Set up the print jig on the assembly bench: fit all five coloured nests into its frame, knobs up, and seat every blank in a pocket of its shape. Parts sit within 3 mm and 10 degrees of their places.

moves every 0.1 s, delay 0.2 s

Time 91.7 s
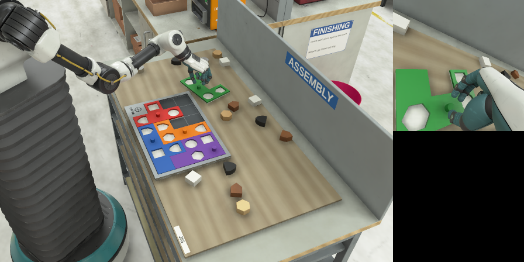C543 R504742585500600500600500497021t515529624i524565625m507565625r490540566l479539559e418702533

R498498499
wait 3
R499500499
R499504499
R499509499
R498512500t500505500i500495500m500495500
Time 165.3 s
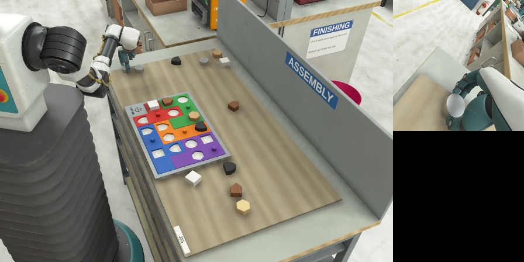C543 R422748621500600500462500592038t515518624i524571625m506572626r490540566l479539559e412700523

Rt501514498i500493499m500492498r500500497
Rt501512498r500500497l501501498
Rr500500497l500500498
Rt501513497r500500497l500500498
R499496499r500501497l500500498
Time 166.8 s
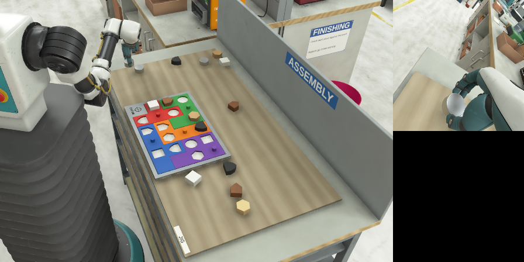C543 R429735611500600500476500597036t515521624i524571625m507572625r490542556l478541551e412706515

R541499444500525500500
R540499445499524500500
R540499444499524500500
R539499444499524500500
R539499444499525499500
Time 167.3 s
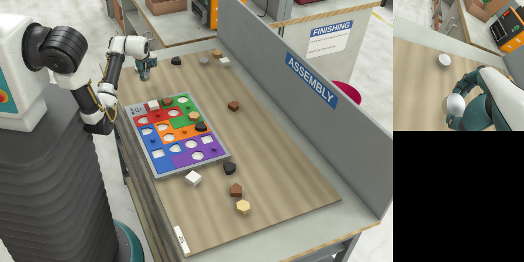C543 R449735583500600500517500599036t515521624i524571625m507572625r490543556l478541551e420716491

R539499446499524499500
R538499447500524500500
R535500452500522500500
R529504459499518500500
R520509472499513500500
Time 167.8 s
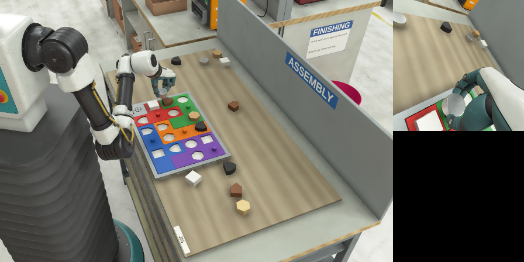C543 R469735556500600500555500583036t515521624i524571625m507572625r490543556l478541551e441714462

R510515484500508500500
R503516494
R500512499
R499507501
hold
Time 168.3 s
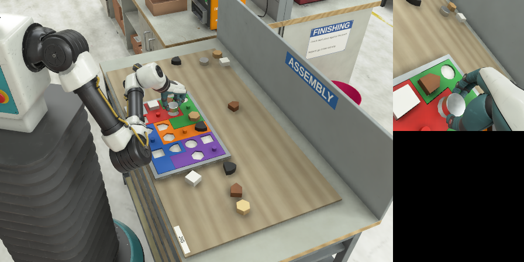C543 R479740542500600500571500570036t515521624i524571625m507572625r490543556l478541551e453706446

hold
hold
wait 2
R499499502
R499499503
hold
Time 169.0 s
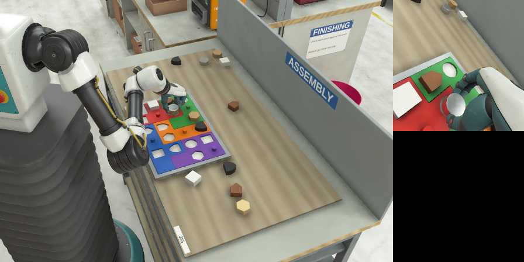C543 R479742543500600500571500571036t515521624i524571625m507572625r490543556l478541551e452706446

hold
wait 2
R499500501
R499501501501500500500
R499501501
R499503500501500500500
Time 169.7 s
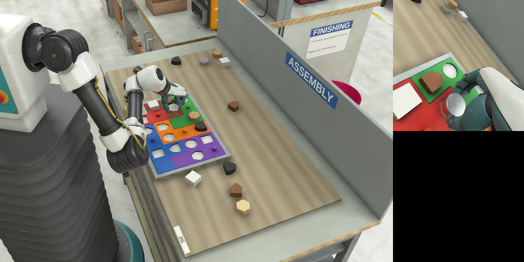C543 R479743543500600500571500571036t515521624i524571625m507572625r490543556l478541551e451707447

R499504500
R499505501
R499503502
hold
hold
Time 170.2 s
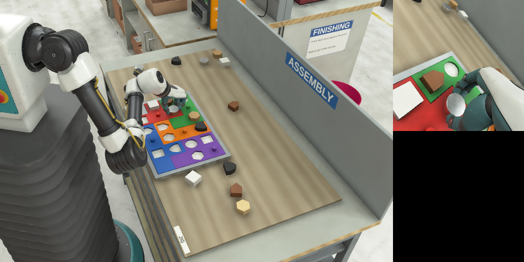C543 R479745543500600501571499571036t515521624i524571625m507572625r490543556l478541551e450707446

hold
Rt500507499i499497499m500497499
Rt500501500i500500501m500499500
Rt500498500i500502500m500502500
Rt500496500i500504500m500504500
Rt500496500m500504500
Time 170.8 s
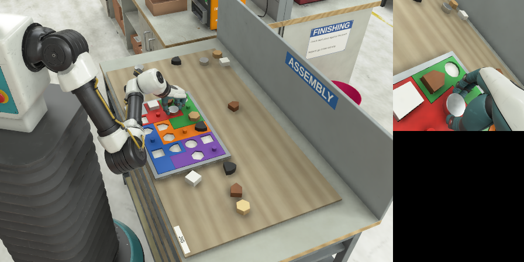C543 R479745543500600502571499571038t515520624i524572626m507573626r490543556l478541551e450707446

Ri500504500m500503500
Rt500499500m500502500r500500503l500499504
Rr500498506l500499503
R499497500r500496505l501498506
R499493500r500498505
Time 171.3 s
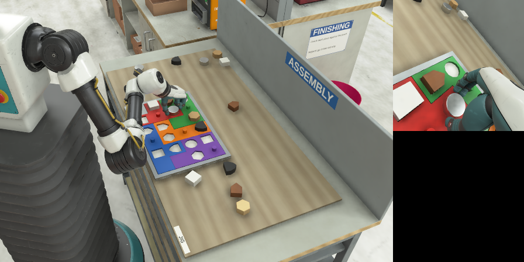C543 R479745543500600502571499571046t515516624i524577626m507577626r490543558l478541553e450707446

R501486501r500501503l500500503
R506479502r500501503l500500502
R517477505500501500500r500500502
R531483507499502500500
R547491511r500499501
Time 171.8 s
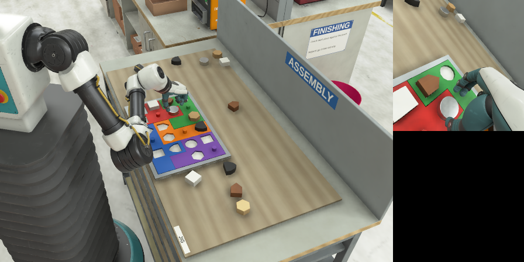C543 R481739544500600502571499570047t515516624i524577626m507578626r490541564l478539559e455705446

R559496513500502500500l500500501
R567498514500503500500
R569498515500503499500
R567498515500503499500
R565501514500503499500
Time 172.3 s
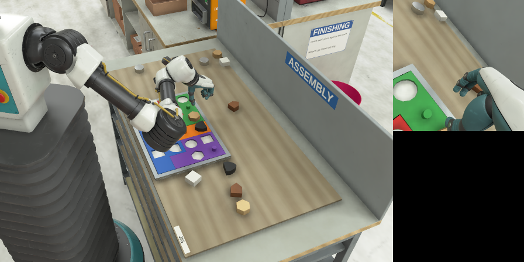C543 R508737549499600501574500568047t515516624i524577626m507578626r490540566l478539560e478686450

R558506512
R545512510500501499500
R529514506500501499500
R513512503
R503507502
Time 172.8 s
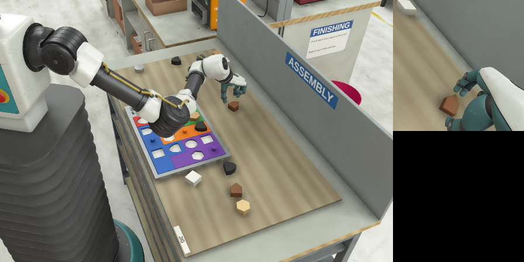C543 R537739554499600500576500565047t515516624i524577626m507578626r490540566l478539560e480687465

R499503501
hold
hold
hold
hold
hold
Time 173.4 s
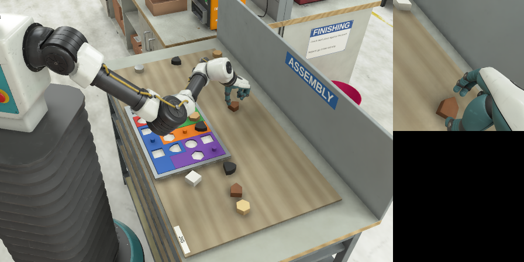C543 R539743555500600500576500565047t515516624i524577626m507578626r490540566l478539560e478690470

R498498498
hold
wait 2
R499500500
R499503500
R499507500
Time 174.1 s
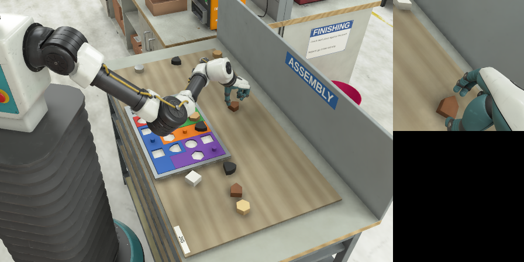C543 R539743555500600500576500564047t515516624i524577626m507578626r490540566l478539560e478690469

R499510500t500505500i500494500m500495500
R498509500
R499506499t500505500i500494500m500494500
Rt500504500i500494500m500494500
Rt500504500i500494500m500494500
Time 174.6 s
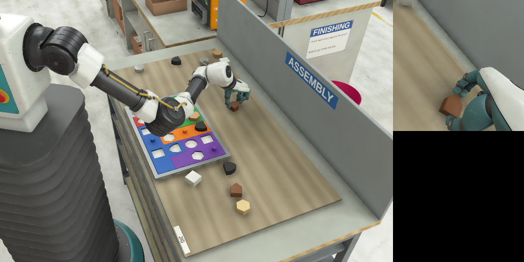C543 R539747555500600500576500564039t515519624i524573626m507574626r490540566l478539560e476692470

Rt500501500i499498500m500499500
Rt501507499i499497499m500498499r500500499l501500499
R498499500t501513497i499495498m500496497r500500497l501500497
Rt501514497i499494498m500494498
Rt501515497i499492498m500493498r500500497l501500497
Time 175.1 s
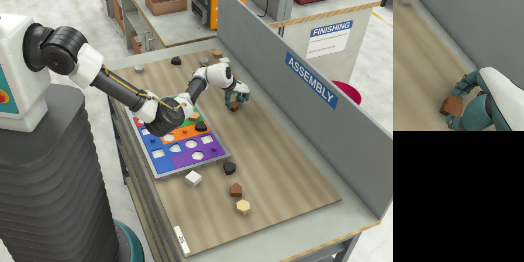C543 R539747555500600500576500565034t515521625i524570626m507570626r490540566l478539560e476692470

R499498500t501513497r500500497l501500497
hold
Rt501509499i499494499m500495499r500500497l500500498
Rl500500498
R499496500r500501497l500500498
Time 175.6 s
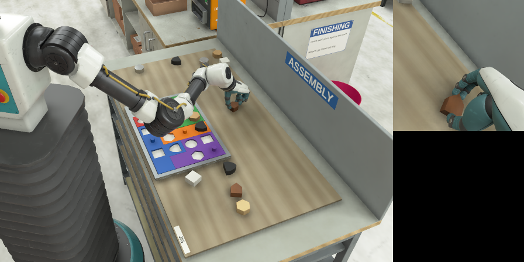C543 R539748555500600500576500565032t515522624i524569625m507570625r490540561l479539555e476692470

R499492500t501510498l500501498
R498484499
R497475499
R491471496r499501499l500501499
R482473491500502500500
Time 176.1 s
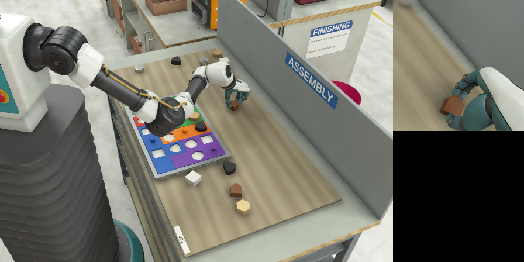C543 R539745555500600500576500565033t515522624i524569625m507569625r490541557l479540552e477691469

R469481485499504500500
R457489480499506500500t501512498r500502499l500501499
R448495477500506501500t501513497i499493498m500494498
R445498475500507501500t501515497
R443499474500507501500
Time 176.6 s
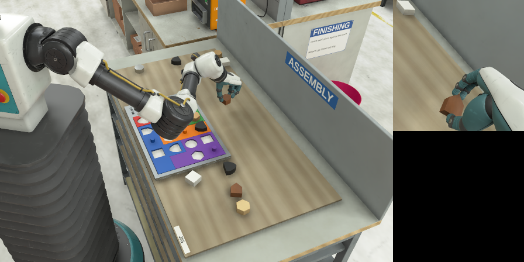C543 R528735549501600500579499561033t515522624i524569626m507569625r490542556l478541551e483681457

R444500474500507501500
R443500474500507501500
R444500474500507500500
R446499476500507500500
R450499478499507500500
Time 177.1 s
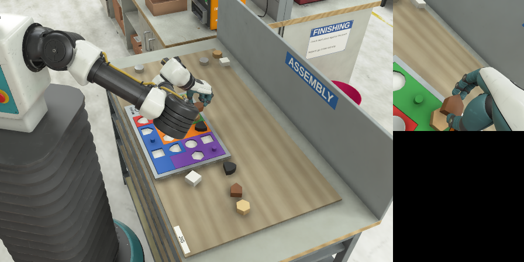C543 R501735536500600501586500551032t515522624i524569625m507569625r490543556l478542550e486670444

R454500480499506501500
R459503483499505501500
R464507485500505500500
R474512490
R484516495t501510498i499495499m500495498
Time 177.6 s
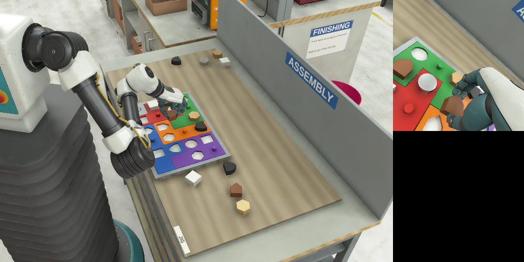C543 R477735525500600501591500541032t515522624i524569625m507569625r490543556l478542550e453701435

R494515499
R498510500
R500504501
R499501501
R498499502500501500500
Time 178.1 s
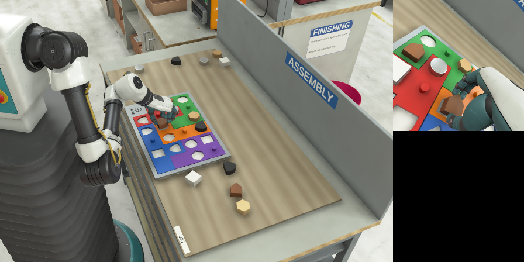C543 R470741522500600501592499539033t515522624i524569625m507569625r490543556l478542550e433708434

hold
hold
hold
R500499501
hold
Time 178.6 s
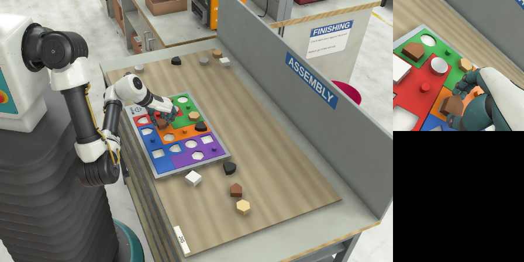C543 R470742522500600501592500538033t515522624i524569625m507569625r490543556l478542550e432709434

R499499501499500500500
R499500501
R499500502499501500500
R499500502
R499500502
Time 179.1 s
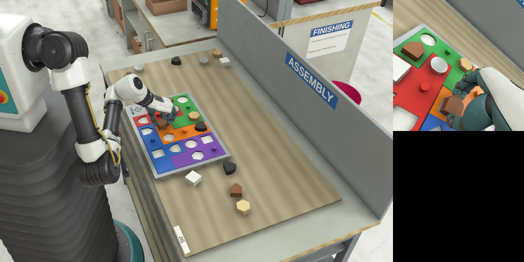C543 R470742522500600500593500538033t515522624i524569625m507569625r490543556l478542550e433709434

R499501501
R499503501
R498504501
R498504501
R499503502
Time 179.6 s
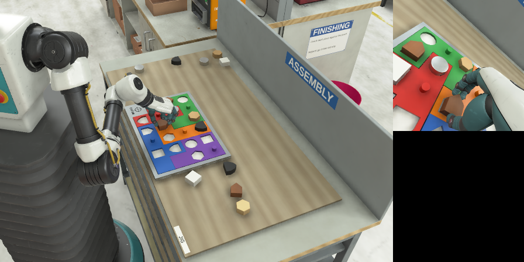C543 R470743522500600500593500537033t515522624i524569625m507569625r490543556l478542550e432709435

hold
Rm500496499
R499499501
hold
hold
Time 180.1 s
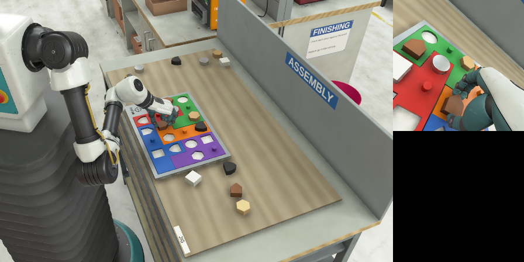C543 R470745522500600500593500537033t515522624i524569625m507570625r490543556l478542550e431709435

hold
hold
R499499502
hold
hold
R499499502
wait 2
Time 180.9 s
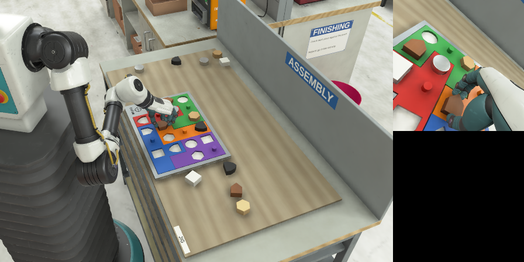C543 R470745522500600500593500537033t515522624i524569625m507570625r490543556l478542550e431710435

Rt501505499i499497499m500498499
Rt501500500i500499500m500499500
Rt500498500i500502500m500502500
Rt500496500i500504500m500504500
Ri500504500m500504500
Rt500498500
Rt500501500i500502500m500502500r500498504l500498504
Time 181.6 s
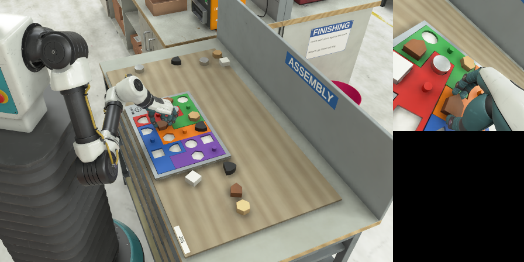C543 R470745522500600500593500537037t515519624i524571625m506572625r490543556l478542550e431710436

Rt500501500r500499504l500499503
R499497501r500498507l501498505
R499494501l501499502
R499487501r500500503l500500502
R499480501r500500502l500500502
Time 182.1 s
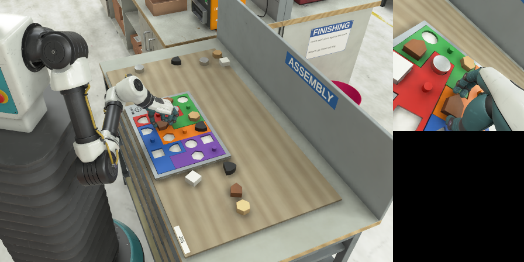C543 R470745522500600500593500537042t515518624i524575625m507575625r490541560l478540554e431710436

R499479501t500497500i499504500m500504500r500500502
R499483501r500500502
R499489502t500497500i500503500r500500502l500500502
R499495502
hold
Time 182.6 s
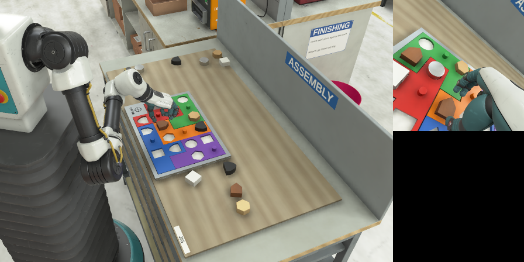C543 R470737522500600500593500537047t515516624i523578625m507578625r490541565l478540557e434709436

R499499501l501500501
hold
hold
B500501494
B501503484
B502506471
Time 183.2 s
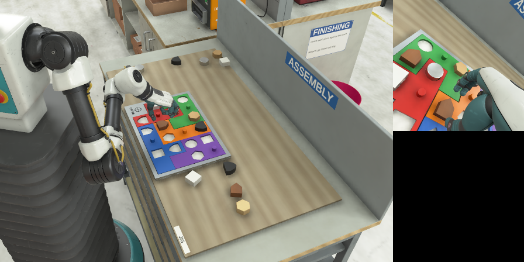C543 R470736522500600500593500537049t515515624i524578625m507579625r490541566l479539559e435709437

B503509460
B504511449
B505512440
B506513432
B506515428
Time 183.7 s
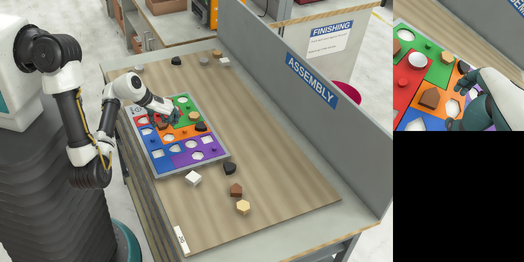C543 R472736510500600500597500524049t515515624i524578625m507579625r490541566l479539560e426709432

B506516424
B507516421
B507516420
B506515423
B506514427
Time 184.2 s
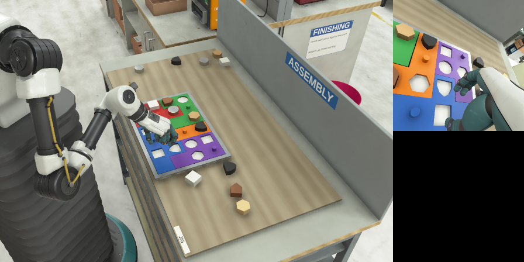C543 R470736486500600500600500496049t515515624i524578625m507579625r490541566l479539560e406709423

B506514431
B505513439
B504511448
B503508458
B502506469
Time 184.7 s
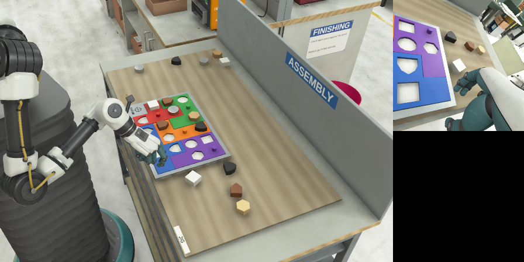C543 R463736466500600500596500471049t515515624i524578625m507579625r490541566l479539560e384709420

B502504481
hold
hold
hold
hold
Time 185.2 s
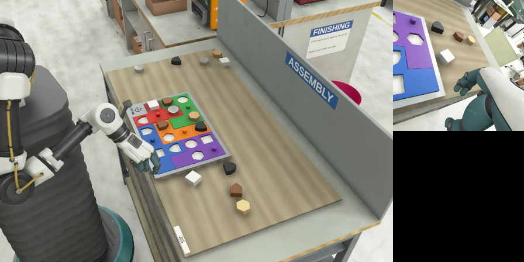C543 R460736460500600500593500464049t515515624i524578625m507579625r490541566l479539560e376709420

hold
R505499502500501500500
R512499502500503500500
R525499502500506500500
R536499502500509500500
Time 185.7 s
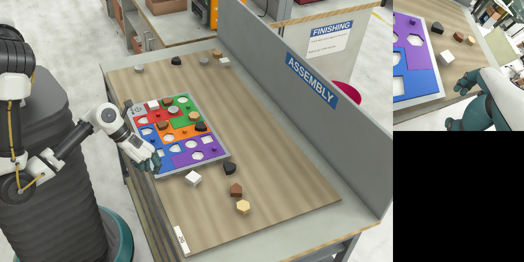C543 R461736460500600500593500463049t515515624i524578625m507579625r490541566l479539560e377709421

R549499502500512500500
R556500503499514500500
R557503503499515500500
R552506503500513500500
R540510502500510499500
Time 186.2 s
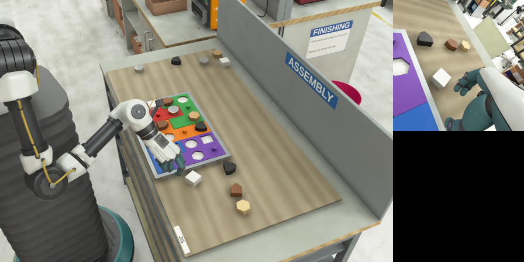C543 R483737460499600500585500447049t515515624i524579625m507579625r490541566l479539560e397711426

R528513501500507499500
R514512501500504499500
R506507501500502499500
hold
hold
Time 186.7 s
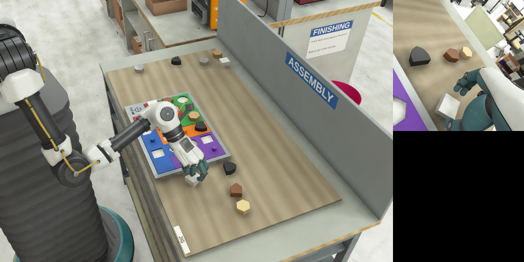C543 R499742460500600500576501435049t515515624i524579625m507579625r490541566l479539560e411712438

hold
hold
hold
R499499500
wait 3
R499501500
R499503500
R499508500
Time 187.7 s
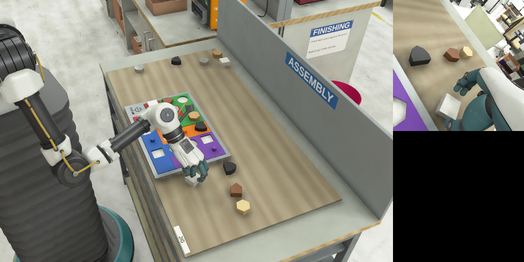C543 R499743460500600500576500435049t515515624i524579625m507579625r490541566l479539560e411712438

R499510501t500505500i500495500m500495500
R499510501
R500506501t500505500i500495500m500495500
Rt500504500i500495500m500495500
R499500500t500504500i500495500m500495500
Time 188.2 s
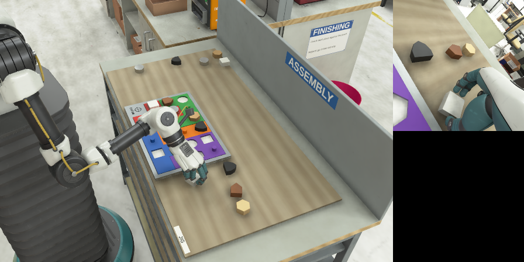C543 R499747460500600500576500435042t515518624i524575625m507575625r490541566l479539560e409713438

Rt500499500i500499500m500495500
Rt500504499i499498499m500499499r500500499
Rt501510498i499496499m500497498r500500497l500500498
Rt501515497i499494499m499496498
Rm499495498r500500497l501500497
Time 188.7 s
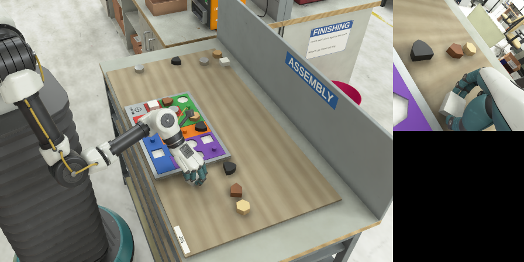C543 R499748460500600500576500435037t515520624i524571625m507571625r490541566l479539559e409713438

Ri499493499m500494499r500500497
Rr500500497l501500498
Rr500500497l500500498
Rr500500497l500500498
R500496501
R500492501r500501497l500501498
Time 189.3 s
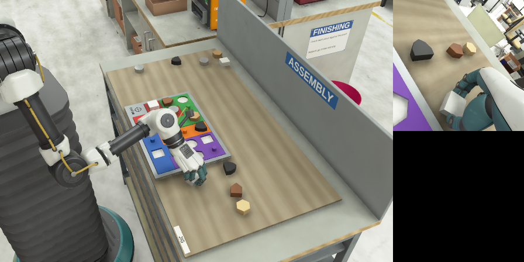C543 R499748460500600500576500435035t515521624i523571625m507571625r490540561l479540555e409713438

R500484502
R500475503500499500500
R501470509500494500500r499501499l500501498
R504473518499488500500
R507481530500480500500
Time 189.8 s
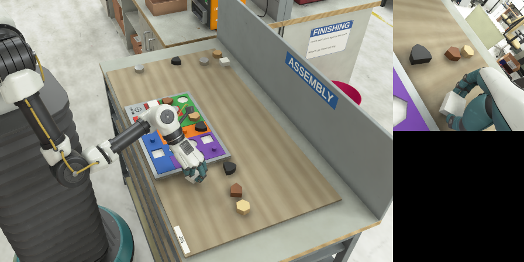C543 R499743460500600500576500435035t515521624i523571625m507571625r490541557l479541553e410712438

R511490542500472500500t500513498r500501499
R513495550500466500500
R513498555500463500500
R513499555501462500500
R514499555501462500500
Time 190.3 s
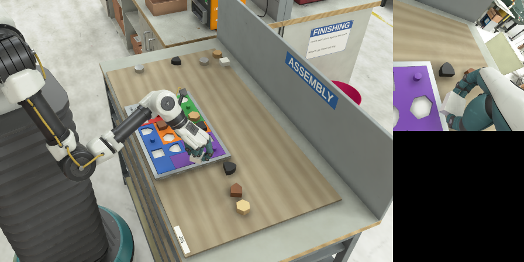C543 R503735476500600500595500468035t514521624i523571625m507571625r490542556l478541551e413713446

R513500549501466499500
R510503542501471499500
R507509530500479500500
R503515519500487500500
R501516509501494500500
